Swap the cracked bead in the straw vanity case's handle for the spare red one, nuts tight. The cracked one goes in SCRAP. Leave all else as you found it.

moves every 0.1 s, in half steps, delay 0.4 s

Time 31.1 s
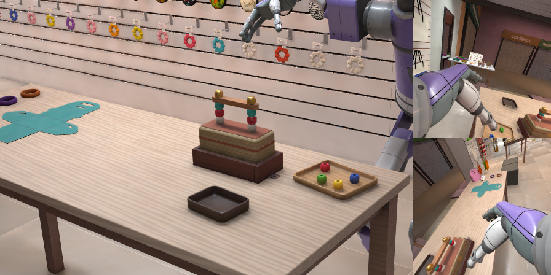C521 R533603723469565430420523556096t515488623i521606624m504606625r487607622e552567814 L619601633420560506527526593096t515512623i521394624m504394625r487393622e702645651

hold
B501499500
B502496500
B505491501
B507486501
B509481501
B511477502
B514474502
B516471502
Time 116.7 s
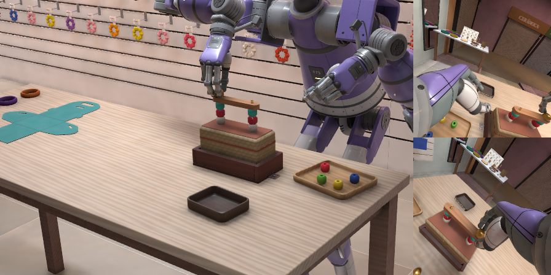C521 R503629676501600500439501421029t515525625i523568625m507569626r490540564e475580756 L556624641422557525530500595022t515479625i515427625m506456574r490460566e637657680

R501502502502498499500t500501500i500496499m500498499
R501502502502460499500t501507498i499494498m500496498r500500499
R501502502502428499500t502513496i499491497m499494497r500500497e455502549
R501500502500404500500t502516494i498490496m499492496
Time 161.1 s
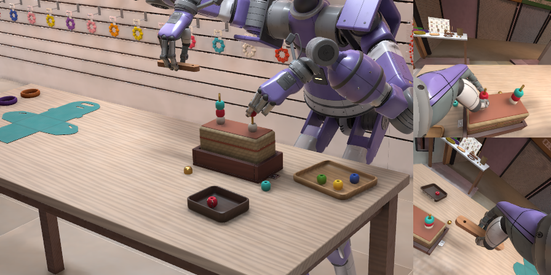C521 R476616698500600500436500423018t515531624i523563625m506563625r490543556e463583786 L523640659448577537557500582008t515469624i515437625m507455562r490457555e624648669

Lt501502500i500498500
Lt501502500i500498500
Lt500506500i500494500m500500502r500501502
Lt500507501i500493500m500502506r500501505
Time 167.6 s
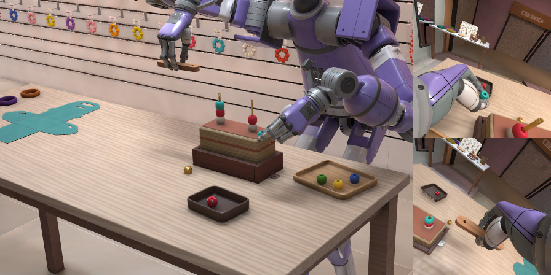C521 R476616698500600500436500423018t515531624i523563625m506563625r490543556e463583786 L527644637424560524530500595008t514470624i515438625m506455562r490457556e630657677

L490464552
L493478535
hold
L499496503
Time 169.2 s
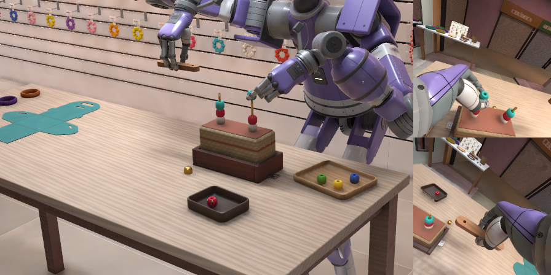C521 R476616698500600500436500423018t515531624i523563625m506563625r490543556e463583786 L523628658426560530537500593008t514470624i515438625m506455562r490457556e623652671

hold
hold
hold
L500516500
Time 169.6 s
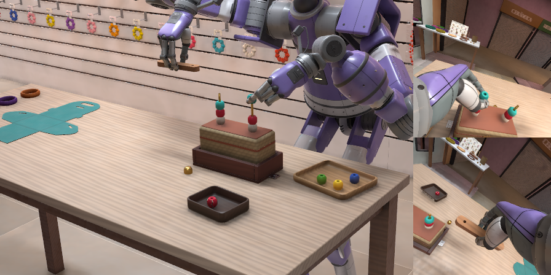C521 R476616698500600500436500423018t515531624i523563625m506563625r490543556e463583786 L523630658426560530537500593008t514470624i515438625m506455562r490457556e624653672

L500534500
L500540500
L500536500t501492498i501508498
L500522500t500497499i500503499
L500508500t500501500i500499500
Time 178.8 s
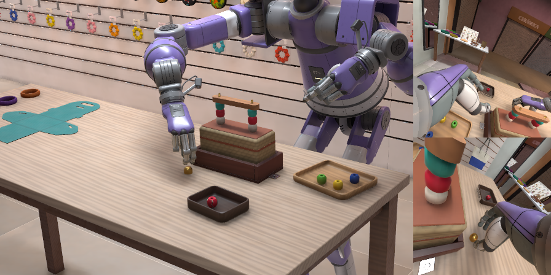C521 R479670662500600500524500403035t515522625i524572626m506572626r490540566e468617758 L556623641422557525531500595022t515479624i515427625m506457574r490460566e651646680

hold
Rt500503500i500495500m500497500
Rt500508500i500490500m500491500
Rt500503500i500499500m500499500
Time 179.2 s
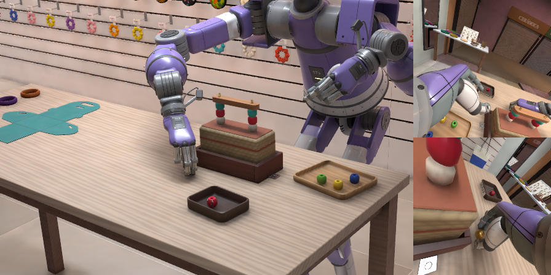C521 R480676662500600500524500403030t515524624i524569626m506569625r490540566e469620758 L556623641422557525531500595022t515479624i515427625m506457574r490460566e651646680

Rt501508499i500497499m500496499r500500499
Rt500504500i500495500m500495500r500500501
Rt500504500i500495500m500495500
Rt500503499i500499499m500500499r500500501
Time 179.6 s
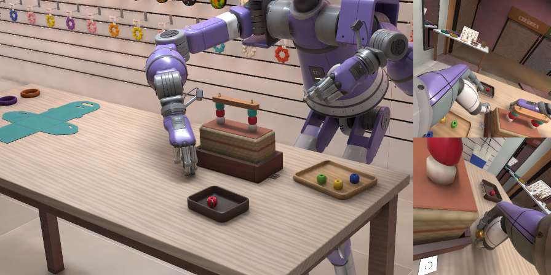C521 R479676662500600500524500403020t515529625i524563626m506564626r490540566e469620758 L556623641422557525531500595022t515479624i515427625m506457574r490460566e651646680

Rt501510497i499499499m500499498r500500498
Rt502515495i499496498m499496497r500500497
Ri499494498m499493498r500500497
Rt501513496i499492497m500492497r500500497
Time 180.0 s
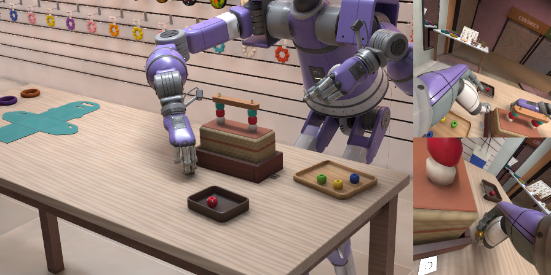C521 R479676662500600500524500403017t515530625i524561626m507562626r490540567e469620758 L556623641422557525531500595022t515479624i515427625m506457574r490460566e651646680

Rr500500497
Ri499493498r500500497
Rr500500497
hold
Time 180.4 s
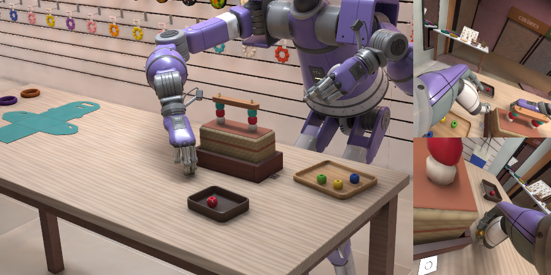C521 R479676662500600500524500403015t515533624i524562625m506563625r490540563e469620758 L556623641422557525531500595022t515479624i515427625m506457574r490460566e651646680

Rr500501497
hold
R500496500
R500476500r500501499
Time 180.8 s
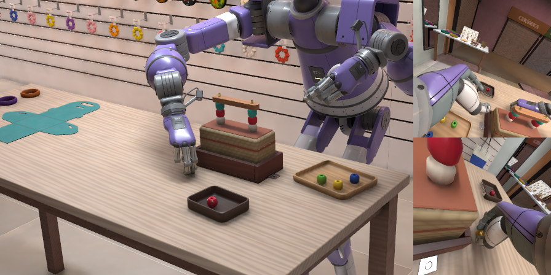C521 R479676662500600500524500403015t515533624i524562625m507563625r490540559e469620758 L556623641422557525531500595022t515479624i515427625m506457574r490460566e651646680

R500450500e495470498
R504428503500492500500e494460501
R509416505500482500500r500501499e496462497
R512408507500472500500e500462491
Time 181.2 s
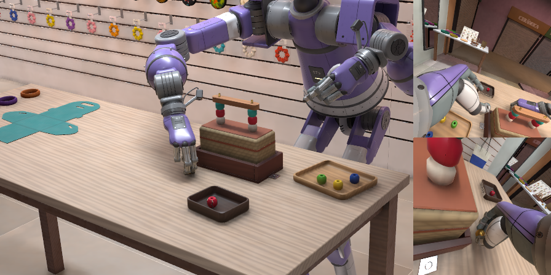C521 R479674662500600500524500403015t515533624i524562625m507563625r490541557e469619758 L556623641422557525531500595022t515479624i515427625m506457574r490460566e651646680

R516408510502464499500
R522412514500462500500
R529418519500462500500
R539422525500462500500
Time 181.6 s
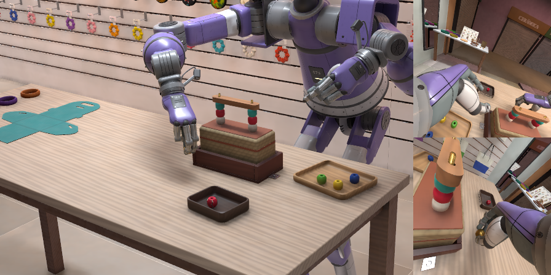C521 R481659662500600500533500406015t515533624i524562625m507563625r490542556e468613758 L556623641422557525531500595022t515479624i515427625m506457574r490460566e651647680

R551424531502462499500
R560426535502464499500e504464496
R561432537500468500500e502464504
R553446534500474500500
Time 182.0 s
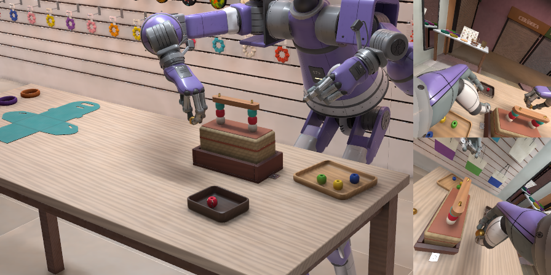C521 R487639667500600499561500421015t515533624i524562625m507563625r490543556e469605756 L556623641422557525531500595022t515479624i515427625m506457574r490460566e651646680

R539464525502482499500
R522482514502490499500
hold
hold
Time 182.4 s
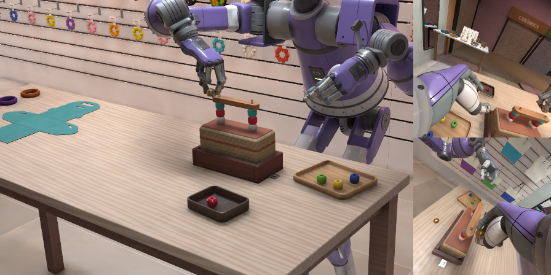C521 R498626673499600499576500436015t515533624i524562625m507563625r490543556e469599756 L556623641422557525531500595022t515479624i515427625m506457574r490460566e651647680

hold
R500504500
R502508499
R500510500
R500510500
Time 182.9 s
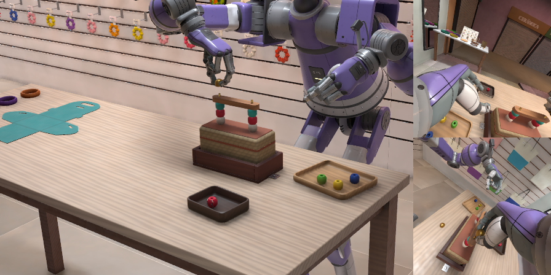C521 R502622676500600500580500441015t515533624i524562625m507563625r490543556e470597756 L556623641422557525531500595022t515479624i515427625m506457574r490460566e651647680

R500510500
R500512500
R500512500
R500510500
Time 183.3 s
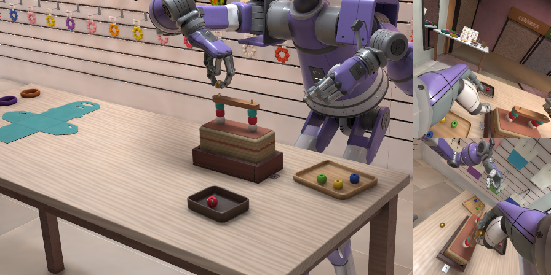C521 R502624676500600500580500440015t515533624i524562625m507563625r490543556e469598756 L556623641422557525531500595022t515479624i515427625m506457574r490460566e651647680

R500510500
R500510500
R500510500
R500512500
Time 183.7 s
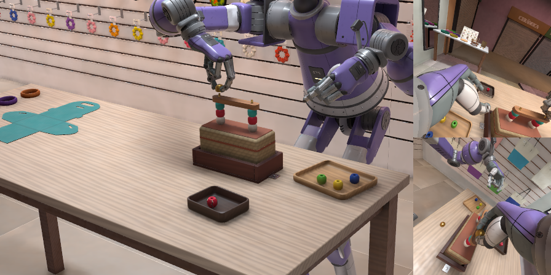C521 R502626676500600500580500440015t515533624i524562625m507563625r490543556e469600757 L556623641422557525531500595022t515479624i515427625m506457574r490460566e651647680

R500500500
hold
hold
hold
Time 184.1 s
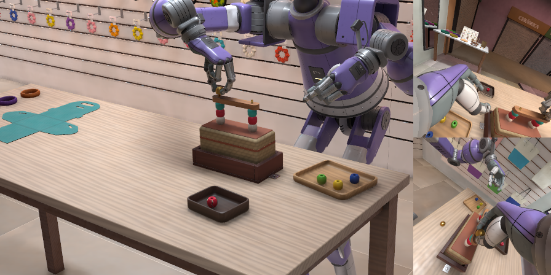C521 R502628676500600500580500440014t515533624i524561625m507563625r490543556e469600757 L556623641422557525531500595022t515479624i515427625m506457574r490460566e651647680

hold
hold
R497500499
R496500497
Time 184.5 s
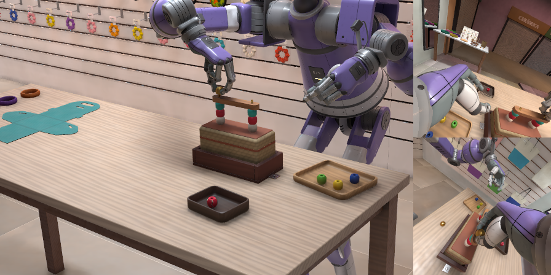C521 R502628676500600500580500440015t515533624i524561625m507563625r490543556e469600757 L556623641422557525531500595022t515479624i515427625m506457574r490460566e651647680

hold
R502498499
R503498501
R503500501
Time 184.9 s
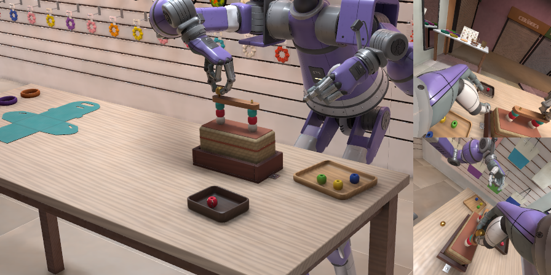C521 R502628676500600500580500440015t515533624i524561625m507563625r490543556e469600757 L556623641422557525531500595022t515479624i515427625m506457574r490460566e651647680

R502500504
R500500504
R497500504
R496500502
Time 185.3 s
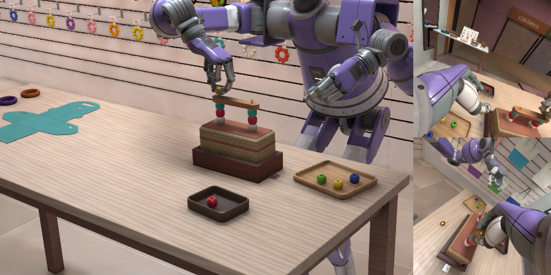C521 R502627676500600500580500440015t515533624i524561625m507563625r490543556e469600757 L556623641422557525531500595022t515479624i515427625m506457574r490460566e651647680

R497500499
R496500497
R498500496
R501500497
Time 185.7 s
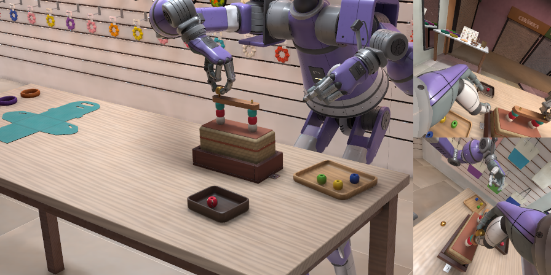C521 R502628676500600500580500440015t515533624i524561625m507563625r490543556e469600757 L556623641422557525531500595022t515479624i515427625m506457574r490460566e651647680

hold
R503500501
hold
hold
